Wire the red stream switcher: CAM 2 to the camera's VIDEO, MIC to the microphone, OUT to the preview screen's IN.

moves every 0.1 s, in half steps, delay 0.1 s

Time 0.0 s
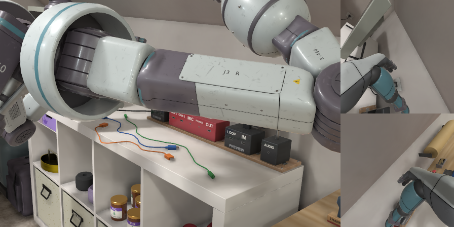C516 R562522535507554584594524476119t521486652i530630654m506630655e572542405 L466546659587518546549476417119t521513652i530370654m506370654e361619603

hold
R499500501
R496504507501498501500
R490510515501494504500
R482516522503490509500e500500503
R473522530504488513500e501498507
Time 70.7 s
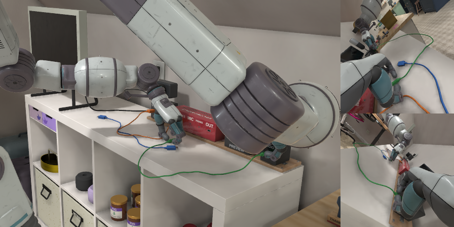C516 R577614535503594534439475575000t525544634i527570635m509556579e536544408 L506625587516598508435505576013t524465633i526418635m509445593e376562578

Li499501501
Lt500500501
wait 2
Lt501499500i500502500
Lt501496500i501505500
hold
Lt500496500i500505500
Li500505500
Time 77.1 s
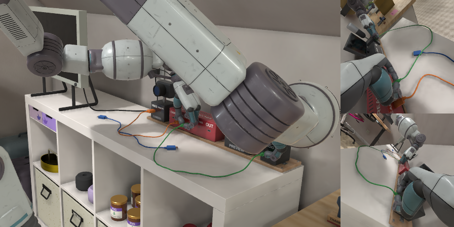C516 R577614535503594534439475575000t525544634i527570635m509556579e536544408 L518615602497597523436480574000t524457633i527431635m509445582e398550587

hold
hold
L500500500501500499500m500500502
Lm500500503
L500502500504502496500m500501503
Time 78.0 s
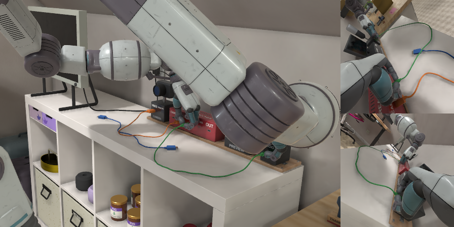C516 R577614535503594534439475575000t525544634i527570635m509556579e536544408 L518615602502596528436480574000t524457633i527431635m509446586e396551587

L507500507504502493500m500499498
L506500503504502496500t501494497i501506497
Lm500499497
L503498503t500493497i501507497
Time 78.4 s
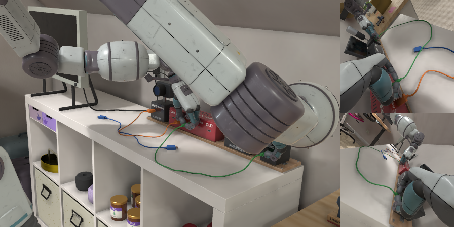C516 R577614535503594534439475575000t525544634i527570635m509556579e536544408 L519615603506595531436480574000t524457633i527431636m509445585e394552587

Li501507496
Lt501492497i502508496
Lt501492496m500500499
Lt501491496i502509495m500500498
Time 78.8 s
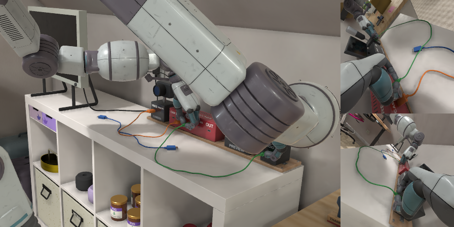C516 R577614535503594534439475575000t525544634i527570635m509556579e536544408 L519615603506595531436479574000t524457633i528431636m509445584e394552587

L500500500
Lt500490495i501510494m500500498
hold
hold
Lt501489494i502512493m500500498
L500500500
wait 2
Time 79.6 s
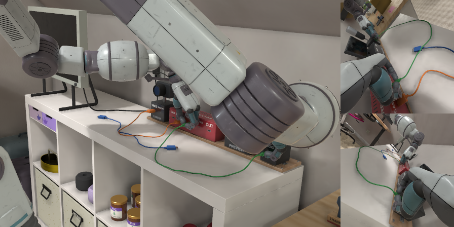C516 R577614535503594534439475575000t525544634i527570635m509556579e536544408 L519615603506595531436480574000t524457633i527431636m509444581e394552587

hold
R500500500506504489500t500511494i502491496 L500500500510502493500t501490495i502510494m500500499
R499500499513508479500t500505497i501496498 L499500499520504484500t501496498i501504498
R496500498516510474500t500499500i499500500 L496502498526506481500t500501500i500499500m500500501
R496502498516508474500i500501500 L496502498526506481500m500500501
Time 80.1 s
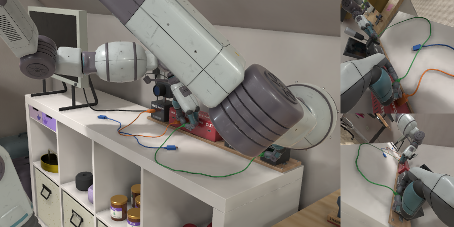C516 R577615535511592538440476576000t525544634i528570636m509556579e534544404 L519615603511592537436478574000t524457633i527431636m509444579e391553587

R494504497516508474500t500499500i500501500 L496504498526506481500t500501500i500499500
R494508497516508474500t499504498i500497499m500498514 L494506500526506481500t501496499i501504498m500501513
R494508497518508472500t500510495i501491496m500498511 L496506498526506481500t502489496i502510495m500501510
R494508497518508475500t502517492i503485492m500499505 L494506500526506481500t502483492i503516491m500500504
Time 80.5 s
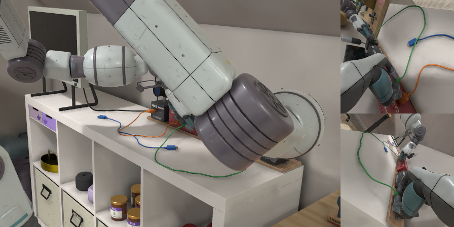C516 R577614535529584546440478577000t525543634i527571635m509555581e528547396 L519615604524582552436473572000t524457633i527430636m509445582e382556585

R497506497510506485500t503520490i504482490m500500496 L496504498516504488500t503481490i504518489m500500496
R500502500504502493500m500500496 L499500501
R503500503i503482489m500500496 L504498504501500499500i504519488m500500496
R505498506m500500496 L507496507t504483492i504517490m500500496
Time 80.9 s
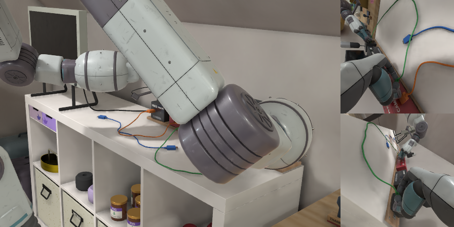C516 R577615535541576551441479578000t524544634i527571636m509554585e523550392 L519615604532573561435470570000t523456633i527430636m509446586e377558583

R510498507 L510496510t504482491i504518489
R512500510m500500497 L512496513m500500496
R515500513 L514498515
R518500513i502483490m500501498 L515498516m500499497
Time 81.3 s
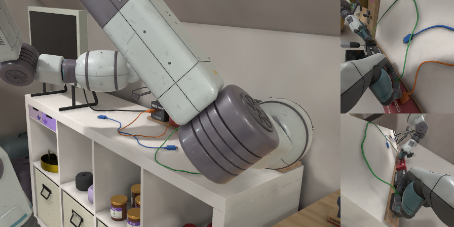C516 R578614535541576551440479578000t525544634i528571635m509554582e523550393 L519615604532573561435470570000t524456633i527430636m509446582e378558583

R519502515 L516498518
R521502516 L519500520
R525502518 L520500522
R526502519 L523500525
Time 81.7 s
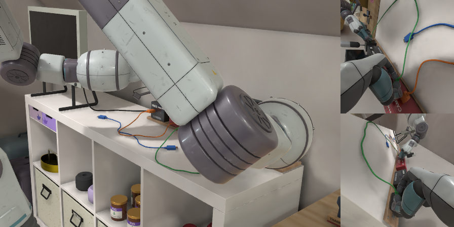C516 R578614536540576552440479577000t527544633i528570635m509555579e523550394 L520615605532573561436470570000t526456633i527430635m509445579e379558583

R526502519
R525504518
hold
hold
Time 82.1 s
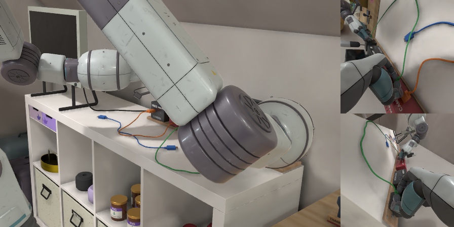C516 R579614536540575552440479577000t530544633i528570635m509555579e524551395 L521615605532573561436469570000t528456633i527430635m509445579e380558584

R514504509e506496503 L511502515
R504502502 L501500507
R497502497 L496500501
R492502494 L492500497
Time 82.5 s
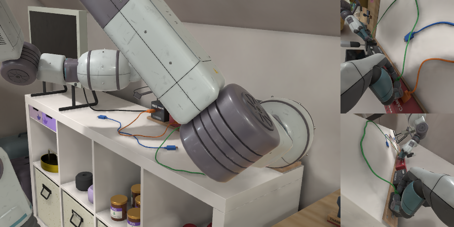C516 R579614536541575552440479577000t530544633i528570635m509555579e524550394 L521614605532572561436470570000t528456633i527430636m509445579e379558583

hold
R494500497t499517490i503484490m500501499 L496498498
Rt500518490i503483490
Rt501519489i504482489
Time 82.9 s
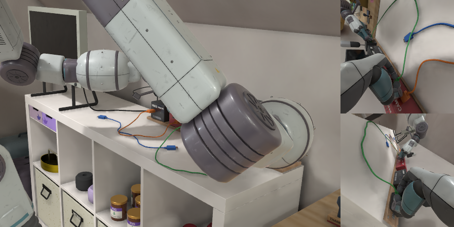C516 R578614535541575552440479577000t527545634i527571636m509555579e524549392 L520615605532572561435470570000t526455633i527429636m509445579e378558583

hold
hold
R497498500t500510495i502490495 L497498500t501491496i502510495
Rt501500500i500499500 L499496501t501500500i500501500
R497496500t500499500i500501500 Lt500501500i500499500
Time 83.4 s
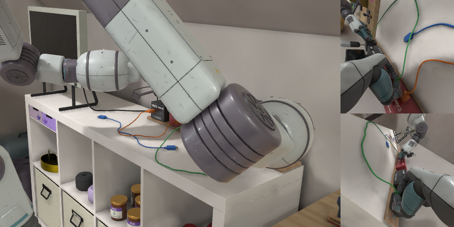C516 R578614535541575551440479578000t527545634i527571636m509556578e524549392 L520615605532573561435470570000t525456634i527429636m509445579e378558583

R499496501t500499500 Lt500501500
Ri500501499 L500498503t500501500i500500499
Rt500499499 Lt500502500i500500499
Rt500495499i499505499m500500501 Lt500506500i499496499m500500501
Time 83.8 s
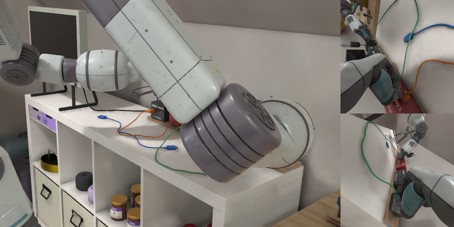C516 R578614535541575552440479577001t526543634i527573636m509556578e524549392 L520614605532572561435470570001t525457634i527427637m509445579e377558583

Rt499491499i499508500m500499506 Lt499509500i499491499m500501507
Rt498493500m500500507 Lt499506500i499491499m500502509
Rt498497500i499503500m500500507 Lt499502499i499496499m500502509
R503498500t499501500m500500507 L503496500t499499500m500500507
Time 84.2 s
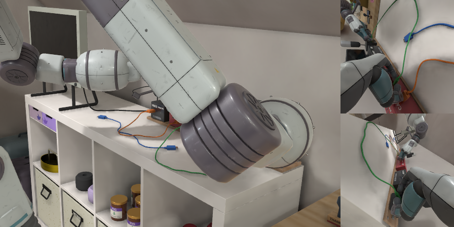C516 R578614536541575552440479577013t525535633i526580636m509555584e524549392 L520614605532572561435470570012t525465634i526418635m509446586e377558583

Rm500499506 Li500502500m500499505
Rm500499505
Lm500499502
Rm500500502 Lm500500501
hold
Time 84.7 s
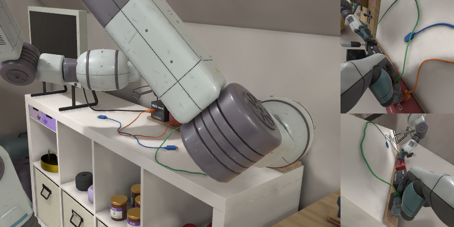C516 R578614535541575552440479577011t524536633i526580636m509554592e524549392 L520614605532572561435470570010t524463634i526420635m509446592e378558583

R499496499t500496500i500504500 L497494497t500504500i499496500
R494492497t500495500i500505500 L488486492t500505500i499495500
R488486492 L479480489500496500500
R479482489500502500500 L475480491500488497500
R473480489497504500500 L472482493500480494500
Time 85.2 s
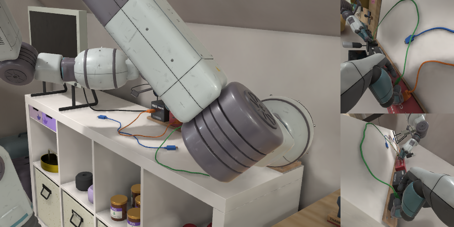C516 R577612535541575552440479578017t524532633i526584636m509554593e524548391 L518612604532572561435470569017t524467634i525416635m509446593e375558584

R465480495496508501500 L469484499500472494500
R456480500496512501500 L465486503499466493500
R449480507497512500500 L463486507499462493500
R446484512497512500500 L456488511500462492500
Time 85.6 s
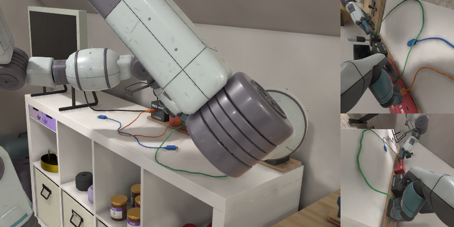C516 R570608533543577547445481581018t524532633i526585636m509554593e525543385 L512608604523572566422473557017t524468634i525415635m509446593e369562578

R446486515496512501500 L454488515500462492500
R446492518494512500500 L450492519500460492500
R448492521496512498500 L451492524500460492500
R450494522497512500500 L448496527500460492500
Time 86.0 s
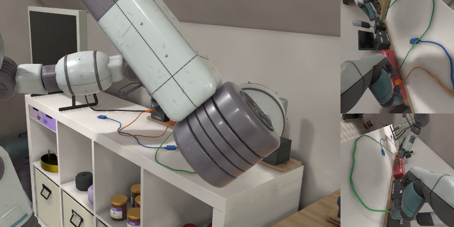C516 R559606536547578541452483586018t524532633i526585636m509554593e519549385 L501606607509572569408479534017t524468634i525415635m509446593e363568569

R451496524497512500500 L447494528500462492500
R451496524494512500500 L444496528502462493500
R451498524494512500500 L442496532502462493500
R451498527497510500500 L439500535502460493500
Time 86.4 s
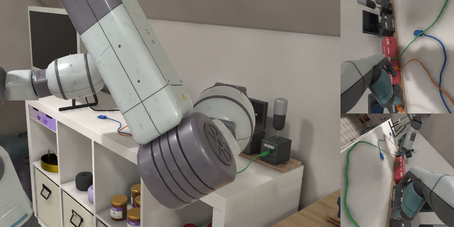C516 R549605540550579535459486590018t524532633i526585636m509554593e506561390 L490605612494572569402485508017t524468634i525415635m509446593e358573560

R450500528497510500500 L438500539500460492500
R452500528497510500500 L438500539500462492500
R452502528497510500500 L436500543502462493500
R452502528496508498500 L433502546500460494500
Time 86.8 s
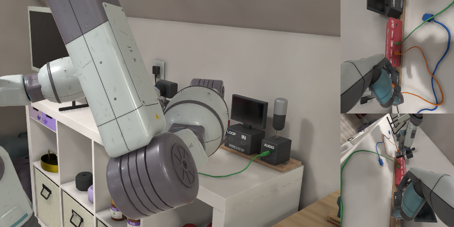C516 R539605545552580530466488593018t524532633i526585636m509554593e494570397 L476605619480573565402491481017t524468634i525415635m509446593e354576552

R451504529496508498500e433538546 L432502547499460493500
R451504529497510500500 L432504547499462493500
R451506529497510500500 L430506549502462493500
R452504531497508500500 L430506551502462493500
